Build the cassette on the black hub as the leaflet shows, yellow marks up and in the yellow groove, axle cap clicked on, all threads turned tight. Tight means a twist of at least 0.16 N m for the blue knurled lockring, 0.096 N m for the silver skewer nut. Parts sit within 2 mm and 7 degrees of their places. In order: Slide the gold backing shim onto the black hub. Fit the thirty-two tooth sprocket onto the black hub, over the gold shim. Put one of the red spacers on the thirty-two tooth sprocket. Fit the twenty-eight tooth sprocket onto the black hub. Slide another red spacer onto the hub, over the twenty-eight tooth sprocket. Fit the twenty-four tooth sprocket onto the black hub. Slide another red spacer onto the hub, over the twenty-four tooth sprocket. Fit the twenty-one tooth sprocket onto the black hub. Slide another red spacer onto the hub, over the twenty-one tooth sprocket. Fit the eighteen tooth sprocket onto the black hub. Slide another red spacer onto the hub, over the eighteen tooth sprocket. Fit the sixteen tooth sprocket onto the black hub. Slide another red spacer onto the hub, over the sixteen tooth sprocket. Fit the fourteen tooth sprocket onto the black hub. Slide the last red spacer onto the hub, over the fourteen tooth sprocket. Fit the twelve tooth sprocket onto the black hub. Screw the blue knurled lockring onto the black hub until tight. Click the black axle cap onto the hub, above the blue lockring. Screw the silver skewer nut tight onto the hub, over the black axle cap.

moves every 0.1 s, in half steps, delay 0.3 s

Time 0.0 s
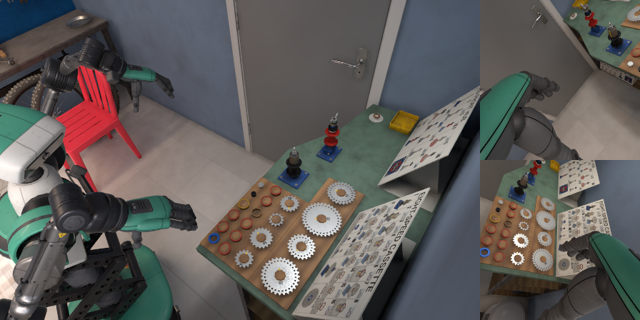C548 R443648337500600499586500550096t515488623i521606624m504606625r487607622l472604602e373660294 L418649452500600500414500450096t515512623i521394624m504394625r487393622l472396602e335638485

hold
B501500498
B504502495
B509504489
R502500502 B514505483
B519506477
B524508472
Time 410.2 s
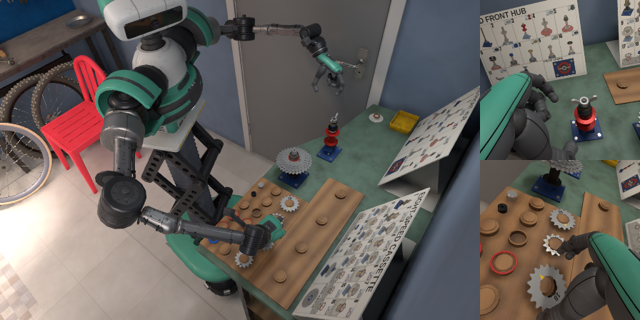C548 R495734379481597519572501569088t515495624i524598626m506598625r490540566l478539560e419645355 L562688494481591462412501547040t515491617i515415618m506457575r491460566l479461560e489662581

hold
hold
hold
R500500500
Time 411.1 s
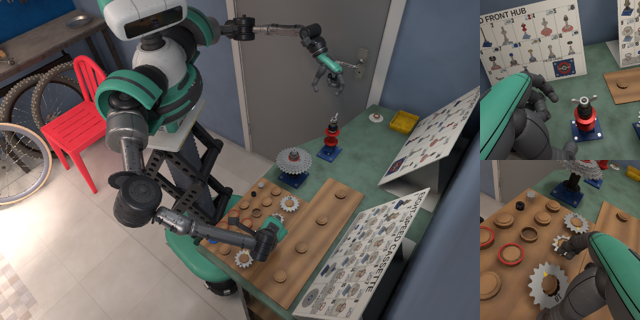C548 R495737379477596518557498582088t515495624i524598626m506598625r490540566l478539560e426648356 L562688494481591462412501547040t515491617i515415618m506457575r491460566l479461560e489662581

R500514500
R500510502
hold
hold
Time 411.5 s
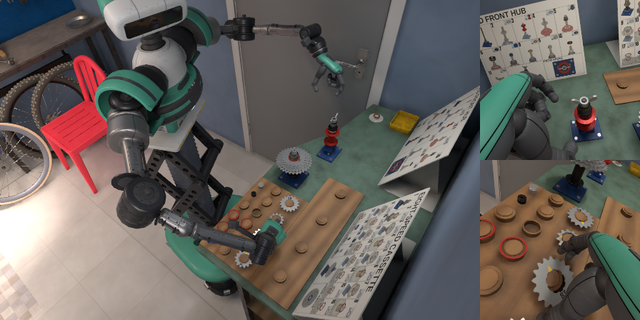C548 R494742379476595518557499582088t515495624i524598626m506598625r490540566l478539560e427650357 L562688494481591462412501547040t515491617i515415618m506457575r491460566l479461560e489662581

hold
R500500498t500505500i500495500m500495500
Rt500510500i500490500
Rt500504500i500496500m500495500
Rt500504500i500496500m500495500
Rt500501500i499500500m500499500
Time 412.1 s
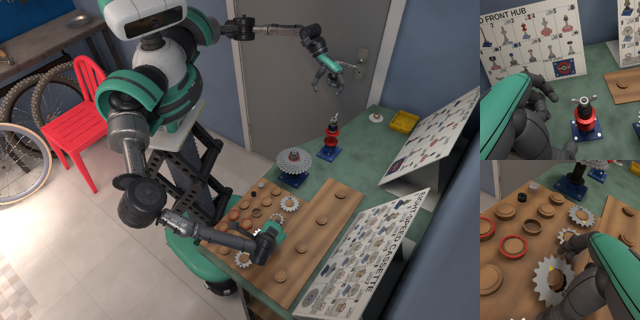C548 R494743379477596518557499582086t515496624i524597626m506597625r490540566l478539560e427651357 L562688494481591462412501547040t515491617i515415618m506457575r491460566l479461560e489662581

Rt500506500i500497500m500498500r500501498l501500499
Rt500506500i500497500m500498500r500500497l501500497
Rt500506500i500496500m500496500
R500498500t500506500i500495500r500500497
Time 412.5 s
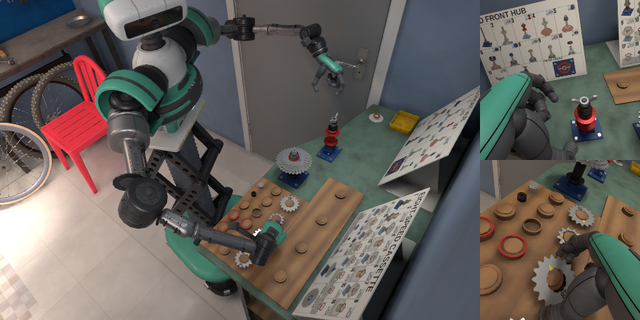C548 R494743379477596518557498582074t515503625i524591626m506592625r490540566l478539560e428651357 L562688494481591462412501547040t515491617i515415618m506457575r491460566l479461560e489662581

R500490500m500495500r500500497l500500498
R500480500m500496500l500500498
R500464500500500498500i499497500r500501497l500500498
R503448507500498498500l501501498
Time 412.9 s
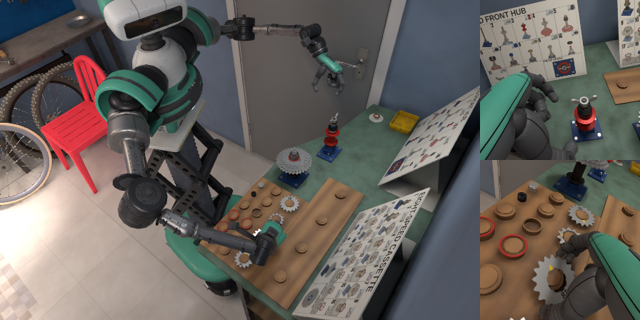C548 R494743379477596518557499582072t515504624i524591625m506592625r490540563l479539557e427651357 L562688494481591462412501547040t515491617i515415618m506457575r491460566l479461560e489662581

R513436529499492496500e493470493
R525434555497488493500
R534436575495484491500r500501499l500501499
R539438584495484491500
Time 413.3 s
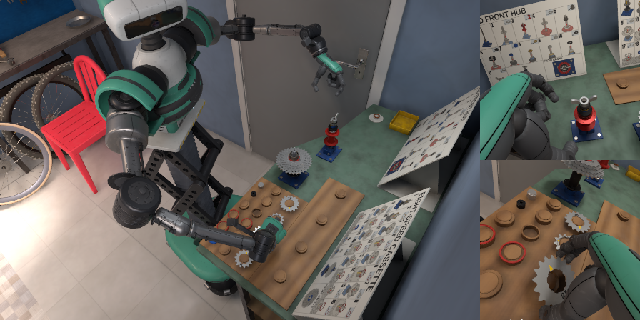C548 R494736379478596518557498582072t515503624i524590625m506591625r490540560l479540554e425648356 L562688494481591462412500547040t515491617i515415618m506457575r491460566l479461560e489662581

R538440586497484491500
R538440586497484491500e541478511
R539440584497484491500
R538442586495484491500
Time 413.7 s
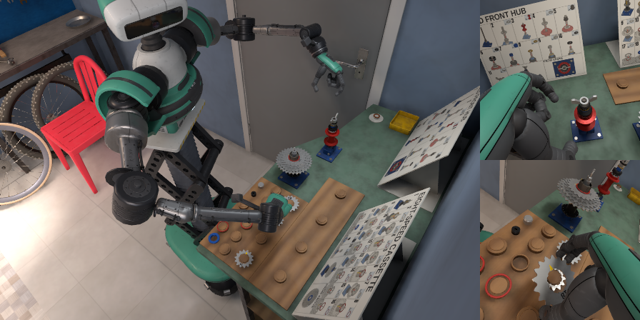C548 R501724393481597513548498588072t515503624i524590625m506591625r490541559l479541553e427643356 L562688494481591462412501547040t515491617i515415618m506457575r491460566l479461560e489662581

R538444586496482489500
R538446588496482489500e553476523
R542454590496482489500e560476530
R541466594495484491500e568484540
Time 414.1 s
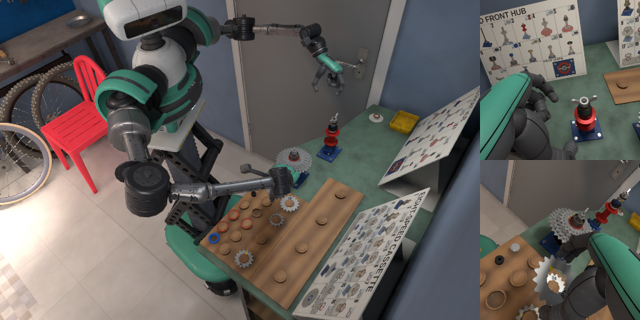C548 R509712410486599508537498593072t515503624i524590625m506591625r490541559l479541553e435639358 L562688494481591462412500547040t515491617i515415618m506457575r491460566l479461560e489662581

R545478597497484491500e567488546
R541494592497484491500
R534512577497486491500
R525526557497490491500
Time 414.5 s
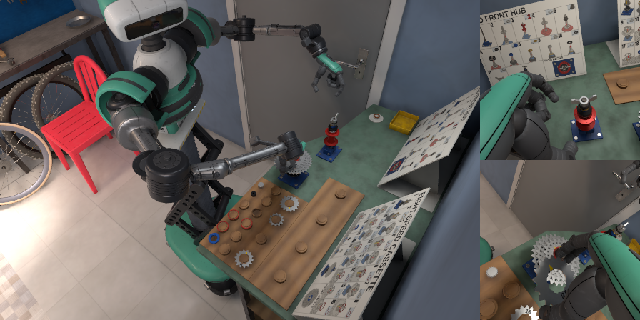C548 R518702428492600503525499597072t515503624i524590625m506591625r490541559l479541553e448635365 L562688494481591462412501547040t515491617i515415618m506457575r491460566l479461560e489662581

R515538533499492494500
R505546517
R501546504500498498500e509516510
R500540502498498498500
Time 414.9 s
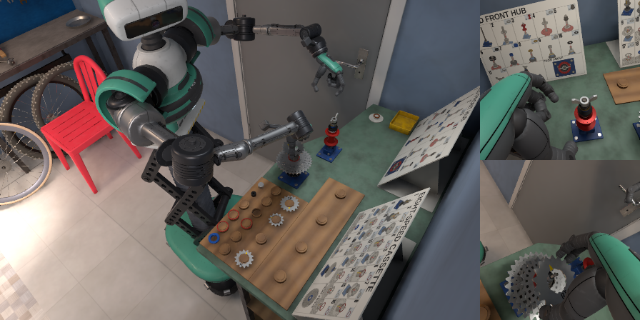C548 R526704444497600500515500599072t515504624i524590625m506591625r490541559l479541553e460636374 L562688494481591462412500547040t515491617i515415618m506457575r491460566l479461560e489662581

R500522500
R500508500
hold
hold
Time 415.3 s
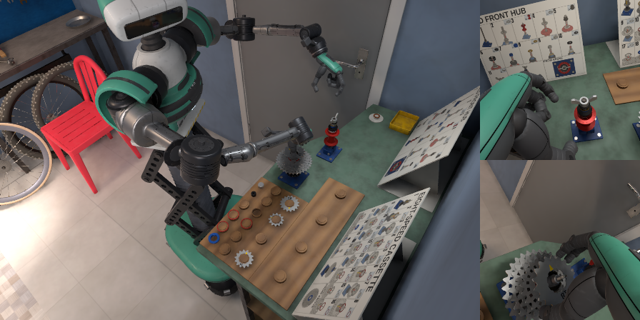C548 R527713447499600500513500599072t515504624i524590625m506591625r490541559l479541553e463640377 L562688494481591462412500547040t515491617i515415618m506457575r491460566l479461560e489662581

R498500500502500498500
R498502502
R500504502502500498500
R500504502
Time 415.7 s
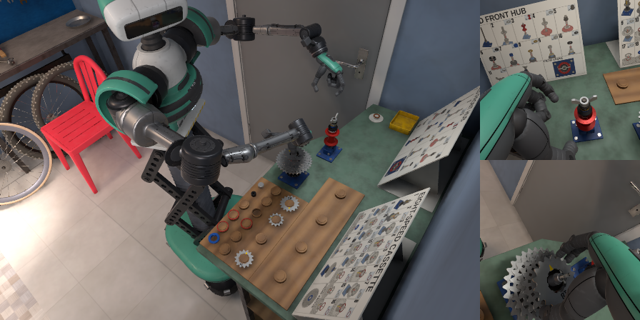C548 R527714447499600500512501599072t515504624i524590625m506591625r490541559l479541553e463640377 L562688494481591462412501547040t515491617i515415618m506457575r491460566l479461560e489662581

R500504502500500498500
R500504502
hold
R500502500
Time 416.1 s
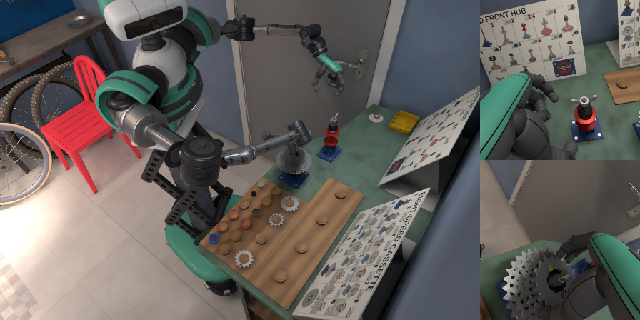C548 R527715447500600501512499599072t515503624i524590625m506591625r490541559l479541553e462641377 L562688494481591462412501547040t515491617i515415618m506457575r491460566l479461560e489662581

hold
hold
R500500500
R500502500
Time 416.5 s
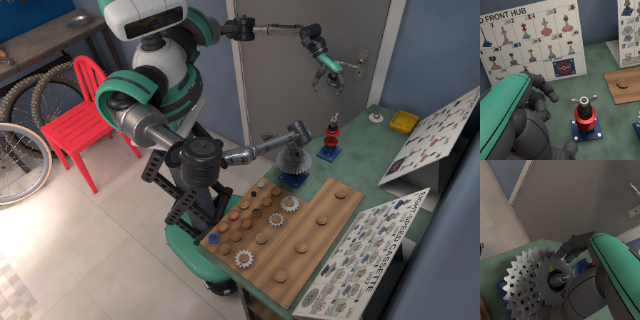C548 R527716447501600501512499599072t515503624i524590625m506591625r490541559l479541553e462641377 L562688494481591462412501547040t515491617i515415618m506457575r491460566l479461560e489662581

hold
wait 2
R500508500
R500514500
R498512500
